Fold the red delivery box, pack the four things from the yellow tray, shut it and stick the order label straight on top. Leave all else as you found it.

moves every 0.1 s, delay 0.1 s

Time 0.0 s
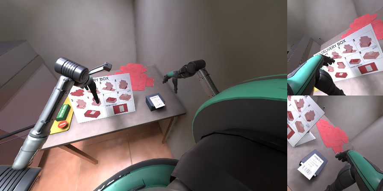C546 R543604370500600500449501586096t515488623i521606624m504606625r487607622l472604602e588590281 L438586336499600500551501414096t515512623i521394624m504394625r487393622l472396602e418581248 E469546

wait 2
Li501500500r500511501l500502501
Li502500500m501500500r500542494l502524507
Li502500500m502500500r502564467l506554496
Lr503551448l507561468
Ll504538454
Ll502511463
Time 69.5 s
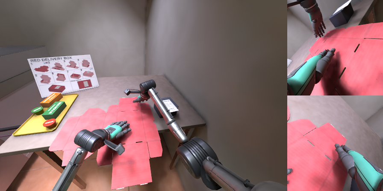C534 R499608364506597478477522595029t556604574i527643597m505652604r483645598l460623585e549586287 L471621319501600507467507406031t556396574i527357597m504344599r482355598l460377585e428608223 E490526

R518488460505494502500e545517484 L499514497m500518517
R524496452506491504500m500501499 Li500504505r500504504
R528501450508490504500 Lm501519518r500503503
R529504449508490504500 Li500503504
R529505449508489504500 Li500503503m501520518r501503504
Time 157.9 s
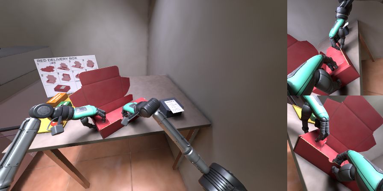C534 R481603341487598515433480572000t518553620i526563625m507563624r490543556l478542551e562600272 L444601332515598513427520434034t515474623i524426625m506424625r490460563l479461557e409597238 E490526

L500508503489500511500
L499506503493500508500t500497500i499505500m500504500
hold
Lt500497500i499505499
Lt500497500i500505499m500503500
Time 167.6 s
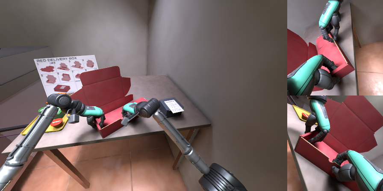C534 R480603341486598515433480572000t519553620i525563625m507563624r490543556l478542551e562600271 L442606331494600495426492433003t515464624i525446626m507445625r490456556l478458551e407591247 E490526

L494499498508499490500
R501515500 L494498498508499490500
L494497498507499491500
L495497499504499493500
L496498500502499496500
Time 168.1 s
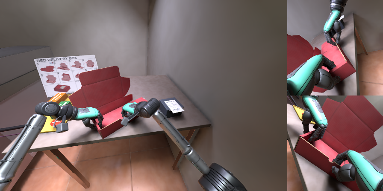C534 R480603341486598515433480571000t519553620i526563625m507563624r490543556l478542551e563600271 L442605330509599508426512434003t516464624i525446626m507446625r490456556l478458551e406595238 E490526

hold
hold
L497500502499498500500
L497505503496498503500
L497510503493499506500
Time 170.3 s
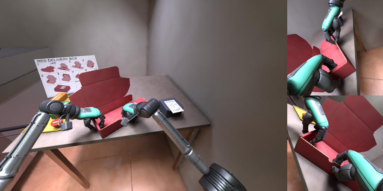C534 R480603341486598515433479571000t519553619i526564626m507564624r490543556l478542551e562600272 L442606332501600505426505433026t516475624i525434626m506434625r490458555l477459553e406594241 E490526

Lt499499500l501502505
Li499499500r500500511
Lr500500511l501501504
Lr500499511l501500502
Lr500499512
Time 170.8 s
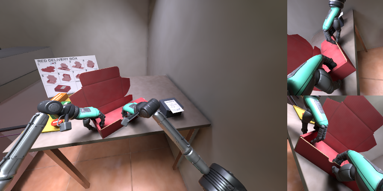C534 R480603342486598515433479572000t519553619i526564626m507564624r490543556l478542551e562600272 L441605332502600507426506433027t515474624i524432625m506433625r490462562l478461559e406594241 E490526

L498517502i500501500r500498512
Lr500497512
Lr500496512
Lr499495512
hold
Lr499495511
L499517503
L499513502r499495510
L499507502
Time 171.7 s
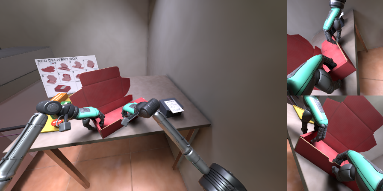C534 R480603342486598515433479572000t519553619i526564626m507564624r490543556l478542551e563600272 L441605332502600507426506433026t515474624i524433625m506433625r490461567l479461559e406594241 E490526

L500500501
L502492499r500497506
R502516502 L503483497r500499504
L503477494499499499500r501503497
R503514501 L501476491501497499500r500503492
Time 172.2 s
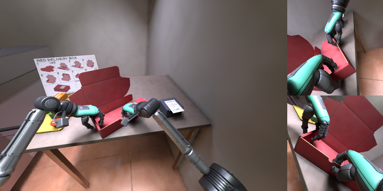C534 R480603341486598515433480571000t519553619i526563626m507564624r490543556l478542551e563600271 L442599329503600503426504433026t515474624i524433625m506433625r490457575l479461559e405592243 E490526

R503511501 L498479486502494498500r500504494
R502507501 L495482480503490496500r500501494
R502504501 L493484475504487495500r500500498
R502504501 L491485473505486495500
L492487475505487496500r500500499
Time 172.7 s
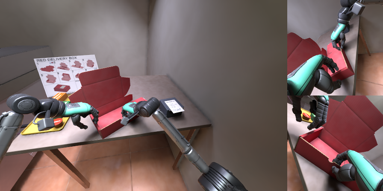C534 R481603341488598514433482572000t519552620i526563626m507563624r490543556l478542551e562599272 L440588319508599510438513422026t515474624i524433625m506433625r490460567l479461559e402594231 E490526

R502504500 L495494485
hold
L500501501499500500500
hold
hold
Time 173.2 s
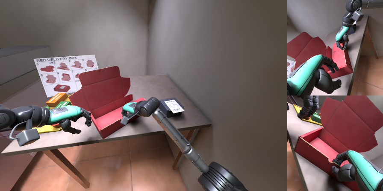C534 R481603340488598513433482572000t519552620i526563626m507563624r490543556l478542551e562599272 L439585314510599514446517417026t515474624i524433625m506433625r490460566l479461559e402595226 E490526

L500501501500500500500
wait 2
R502504501 B500501500
R504504501 B500502500
R505504502 B500504500
R506504502 B500505500
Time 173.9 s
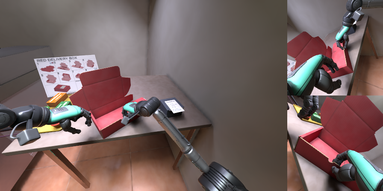C534 R482603341488598513433482572000t519552620i526563626m507563624r490543556l478542551e563599271 L439586314509599514446517417026t515474624i524433625m506433625r490460566l479461559e402595226 E490526

R507504502 B500506500
R508504502t502527481 B500507500
R509504502 B500508500
R510504502 B500509500
R511504502 B500510500
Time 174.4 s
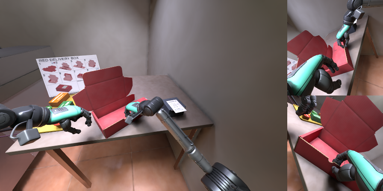C534 R485603342488598513433482572000t519552620i526563626m507563624r490543556l478542551e565599271 L439586314510598514446517417026t515474624i524433625m506433625r490460566l479461559e402595226 E490526

R512504502 B500512500
R513504503 L500500500 B500512500
R514504503 B500513500
R514504503 B500514500
R516504503 B500515500
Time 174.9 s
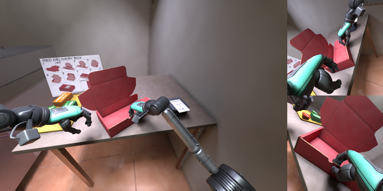C534 R491603343488598513433482572000t519552620i526563626m507563624r490543556l478542551e570599270 L439585314509599514446517417026t515474624i524433625m506433625r490460566l479461559e402595226 E490526

R516504503 B500515500
R516504503 B499515500
R517504503 B499516500
R518504503 B500517500
R518504503 B500518500
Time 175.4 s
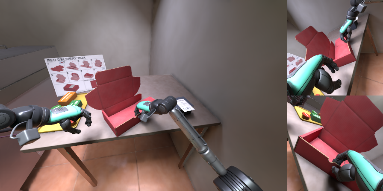C534 R499603344488598514433482572000t519552620i526563626m507563624r490543556l478542551e575599269 L439586314509599514446517417026t515474624i524433625m506433625r490460566l479461559e403595226 E490526

R518504504 B500518500
R518504503 B500518500
R518504503 B500518500
R518504503 B500518500
R518504503 B500518500
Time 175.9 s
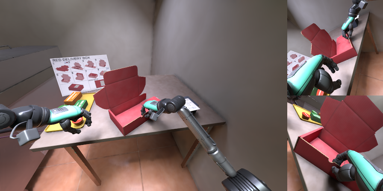C534 R509603346488598513433482572000t519552620i526563626m507563624r490543556l478542551e581597266 L439586314510599514446517417026t515474624i524433625m506433625r490460566l479461559e402595226 E490526

R518504503 B500518500
R518503503 B499518500
R518503503 B500518500
R518503503 B500517500
R517504503 B500517500
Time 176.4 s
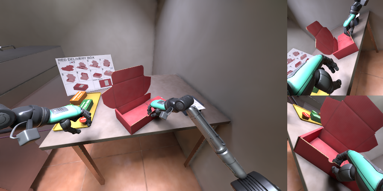C534 R518603348488598513433482572000t519552620i526563626m507563624r490543556l478542551e586596264 L439586314510598514446517417026t515474624i524433625m506433625r490460566l479461559e402595226 E490526

R517503503 B499517500
R517503503 B500516500
R516503503 B500515500
R515503503 B500515500
R515503503 B500515500
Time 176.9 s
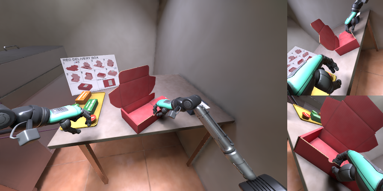C534 R526603349488598513433482572000t519552620i526563626m507563624r490543556l478542551e590594263 L439586314510599514446517417026t515474624i524433625m506433625r490460566l479461559e402595226 E490526

R514503502 B500514500
R512503502 B500512500
R512503502 B500511500
R511503502 B500511500
R510503502 B500510500
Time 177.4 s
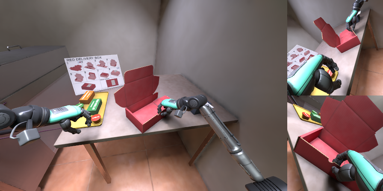C534 R532603350488598513433482572000t519552620i526563625m507563624r490543556l478542551e593593261 L439586314509599514446517417026t515474624i524433625m506433625r490460566l479461559e402595226 E490526

R509503502 B500509500
R508503502 B500508500
R507503501 B500507500
R506503501 B500505500
R504503501 B500504500
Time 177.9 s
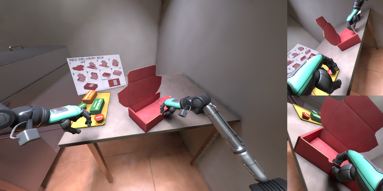C534 R535603351488598513433482572000t519552620i526563625m507563624r490543556l478542551e595593261 L439586314510598514446517417026t515474624i524433625m506433625r490460566l479461559e402595226 E490526

R503503501 B500503500
R502503500
R501503500 B500501500
hold
Rt503528481i495479492
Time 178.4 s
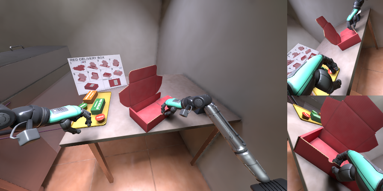C534 R536603351488598513433482572000t519552620i526563626m507563624r490543556l478542551e595592260 L439586314510599514446517417026t515474624i524433625m506433625r490460566l479461559e402595226 E490526

hold
hold
R499495500500501500500 L501491520500493500500
R495491499500502500500 L502483537500487500500
R485492496500505500500 L502484533500488500500
R475498493499508500500 L501493516
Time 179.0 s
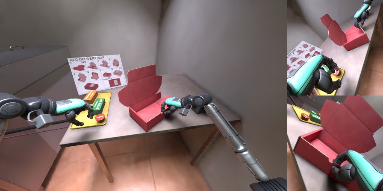C534 R535601351488598513434482573000t519552620i525563626m507563624r490543556l478542551e595592261 L439581323508599515456517412026t515474624i524433625m506433625r490460566l479461559e402593233 E490526

R469499490500509500500 L500498504
R468499489500510500500 L499499500501499500500
R470500488500513500500 L500499500
R472501488500516500500
R473501487500518499500
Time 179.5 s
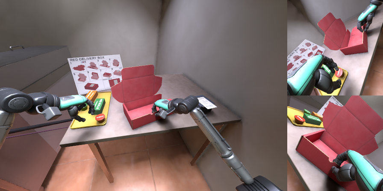C534 R519601345491598516453482586000t519552620i525563626m507562624r490543556l478542551e585598262 L439580325507598516459517411026t515474624i524433625m506433625r490460566l479461559e403592237 E490526

R473500487500519499500
R473499488500519500500
R473500488499519500500
R474500489499519500500
R476500491500519500500
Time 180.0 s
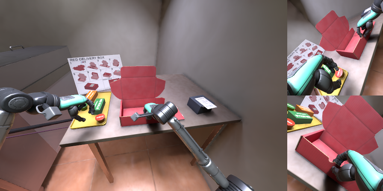C534 R507601339497598517481483597000t519552620i525563626m507562624r490543556l478542551e573602263 L439580325507598516459517411026t515474624i524433625m506433625r490460566l479461559e403592237 E490526

R479500492500519499500
R480500492500520499500e471498510
R480500493500520500500e475494515
R481500495500519500500e473493514
R481500496499518500500
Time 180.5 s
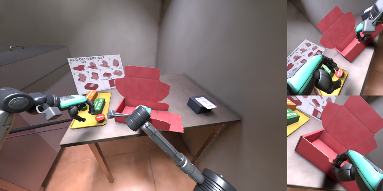C534 R495600335503598518518482597000t519552620i525563626m507562624r490543556l478542551e554601269 L439580325507598516459517411026t515474624i524433625m506433625r490460566l479461559e403592237 E490526

R482500496499517500500
R488500497499512500500
R494500499500506500500
R498502500500502500500
R500504500 L501500500
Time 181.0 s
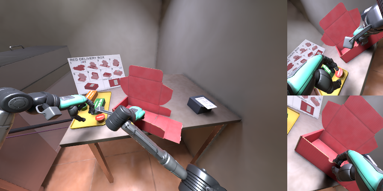C534 R490601334506598517535482592000t519552620i525563626m507562624r490543556l478542551e545600270 L439580325507598516459517411026t515474624i524433625m506433625r490460566l479461559e403592237 E490526

hold
hold
hold
R500501500
hold
L501499499
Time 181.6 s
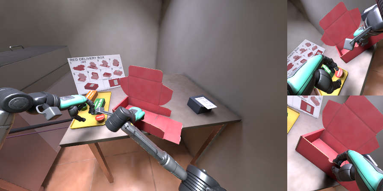C534 R490602334506598517535482592000t519552620i525563626m507562624r490543556l478542551e545600270 L439580325507598516459517411026t515474624i524433625m506433625r490460566l479461559e403592237 E490526

hold
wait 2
R500499500t501515492i498489497m499492497
R500498500t500501500i500499500m500499500
Rt500499500i500501500m500501500
R500498500t500499500i500501500m500501500
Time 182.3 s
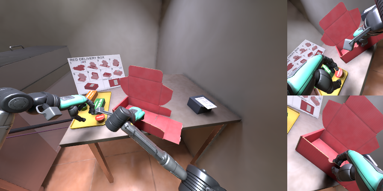C535 R490601334507598516535482592000t519550621i525565626m507564625r490543556l478542551e545600270 L439580325507598516459517411026t515474624i524433625m506433625r490460566l479461559e403592237 E490526

R500494500t500499499i500502499m500502499
R500489499t500498499i500502499m500502499
R500482499t498483502i499506499m500508500r500498503l501498502
R500475500t497481504i499505500r500499503l500499503e488494505
R500470501t497483503i499501500m499504501r500498507l501498505e477496497
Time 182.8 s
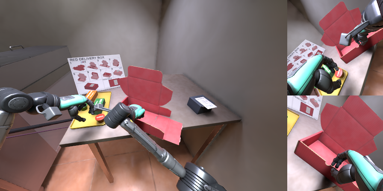C534 R490595334506598516535482592019t517537622i524570625m507571624r490542558l478541553e542598272 L439580325507598516459517411026t515474624i524433625m506433625r490460566l479461559e403592237 E490526

R500469500t498490502i500497500m499499501r500500504l500499503e470498491
R500480499i500497500m499497501r500500502e478499492
Rm500496500r500500502l500500502
Rm500497500 L500499500
Rt500499500r500500502
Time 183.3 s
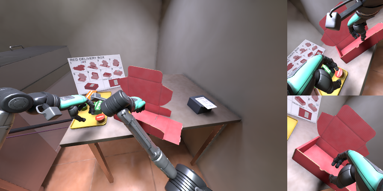C534 R490586334506598516535483592026t515527624i524568625m506568625r490541563l478540557e534598269 L439580325507598516459517411026t515474624i524433625m506433625r490460566l479461559e403592237 E490526

R501500499500499500500t500502500i500497500m500498500r500499503l501499502
R505500496500493500500t500504500i500495500m500495500l501499502e514503502
R510500492499486500500i500495500m500495500e527506503
R514500490499482500500t500504500i500494500m500495500e531508499
R515500490499481500500t500504500i500494500m500495500
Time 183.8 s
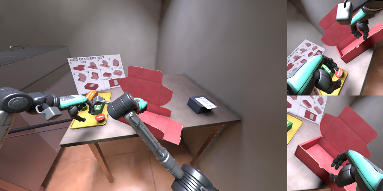C534 R492586332504599516523483596017t515530624i524563626m506563625r490540566l479539559e539599270 L439580325507598516459517411026t515474624i524433625m506433625r490460566l479461559e403592237 E490526

R514500490499481500500t500504500i500494500m500495500
R513500490499481500500t500504500i500494500m500495500
R513500490499481500500t500504500i500494500m500495500e530504495
R514500490499481500500t500504500i500494500m500495500e536501499 L502500501
R514500490499481500500t499504500m500495500e533500497 L508502503
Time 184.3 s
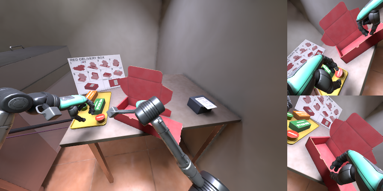C534 R500587327499599515486485598002t516537624i524553626m506555626r490540566l479539559e557603266 L439580325507598516459517411026t515474624i524433625m506433625r490460566l479461559e403592237 E490526

R513501490499481500500t499504500m500496500 L516504507
R513501490499481500500t500505500 L526506513
R513501490499481500500t500504499i499498499m500498499 L535508518
R514500490499481500500t502517493i497491496m499491495r500500498l500501498 L543510521
R514500491499481500500t504528486i496486493m498486492r500500497l501500497 L547512522e527504523
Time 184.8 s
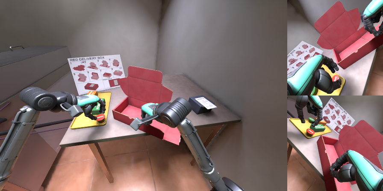C534 R506587321494599513454486588000t515542624i524550625m506550625r490540566l479539559e569604261 L454584332507599515459517411026t515474624i524433625m506433625r490460566l479461559e409593245 E490526

R514500490499482500500t503523489i497489495m499488494r500500497l501500497 L549512523e530503523
R513500490499482500500t502513494i497494497m499493496r500500497l501501497 L548511523e530501522
R513500490499481500500t500503498i497500500m499498499r500500497l501500497 L543510521
R512500491499482500500t500499500i499501500m501501500r500500497l500500498 L535508517
R508500494499489500500r500500497l500500498 L521505510
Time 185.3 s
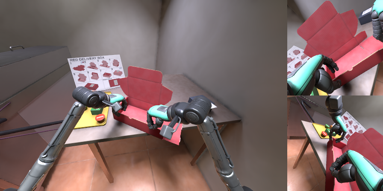C534 R513588316491599509428487568000t515543623i524550625m506549625r490540561l479539554e577603257 L476590343507599515458517411026t515474624i524433625m506433625r490460566l479461559e423593256 E490526

Rr500501498l500501499
Rt500501499l500501500
R499499500500500500500r499501500
Rr499501501l500500501
Ri499498500
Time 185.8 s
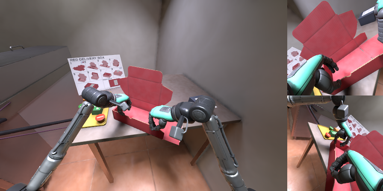C534 R514588316491599508425488565000t515542623i524551625m506550624r490541560l479540554e578603256 L478590344507598516459517411026t515474624i524433625m506433625r490460566l479461559e425593256 E490526

L500504499
L499512499
L498518498500501500500
L498520498
L498520498
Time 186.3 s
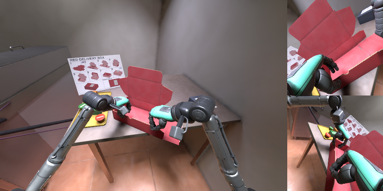C534 R514588316491599508425488565000t515542623i524550626m506549624r490541560l478540554e578603256 L478596343507598516458517411026t515474624i524433625m506433625r490460566l479461559e424595253 E490526

L499520499
Rt500502500 L499516499
L499508499
hold
hold
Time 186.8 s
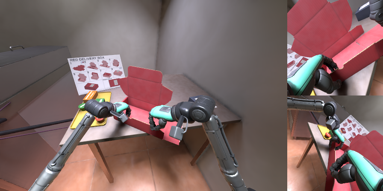C534 R514588316491599508425488565000t515542623i524550626m506550624r490541560l478540554e578603256 L477603343507598516458518411026t515474624i524433625m506433625r490460566l479461559e423597250 E490526

Lt500498500i500503500m500502500
L500500500t500496500i500505500m500504500
Li500505500
Lt500497501i500506500m500504501
Lt500497501i500506500m500504501
Lt500496500i500506500m500505500
Lt500494500i500506500m500506500
